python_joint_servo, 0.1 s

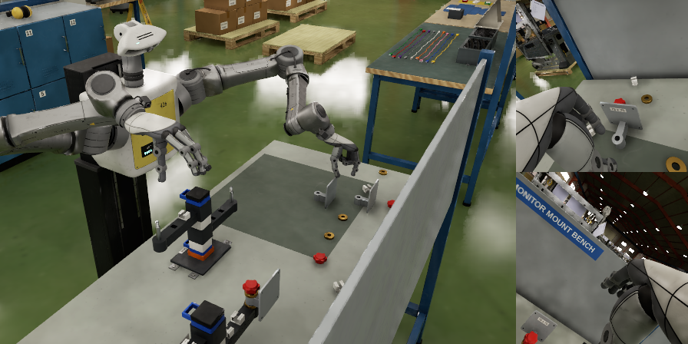R joints 81 106 -54 129 68 -59 57, 585 -408 435, 45 -6 -89, 89 1 45, 104, tips 9 -10 133, 25 112 135, 6 113 135, -11 113 131. L joints 85 70 -94 117 51 -75 125, 693 298 121, 16 -14 -98, -71 -71 -2, 23, tips 14 -24 134, 17 -78 136, 7 -47 80, -11 -43 72. Torso joints 623. Base. Camera 1174 -1084 940, -45 74 -50, 85 52 1
right.servo_j([1.419, 1.854, -0.945, 2.250, 1.189, -1.029, 0.994])
right.gripper.move(0.104)
right.move_thumb(0.009, -0.010, 0.133)
right.move_index(0.025, 0.112, 0.135)
right.move_middle(0.006, 0.113, 0.135)
right.move_ring(-0.011, 0.113, 0.131)
left.servo_j([1.489, 1.221, -1.634, 2.037, 0.885, -1.316, 2.175])
left.gripper.move(0.023)
left.move_thumb(0.014, -0.024, 0.134)
left.move_index(0.017, -0.078, 0.136)
left.move_middle(0.007, -0.047, 0.080)
left.move_ring(-0.011, -0.043, 0.072)
torso.move(0.623)
base.move(0.000, 0.000, 0.000)

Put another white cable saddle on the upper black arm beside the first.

right.servo_j([1.426, 1.850, -0.941, 2.244, 1.197, -1.038, 0.987])
right.move_middle(0.007, 0.113, 0.135)
left.servo_j([1.448, 1.245, -1.671, 1.927, 0.854, -1.215, 2.174])
left.move_thumb(0.014, -0.023, 0.135)
left.move_index(0.017, -0.079, 0.136)
torso.move(0.620)
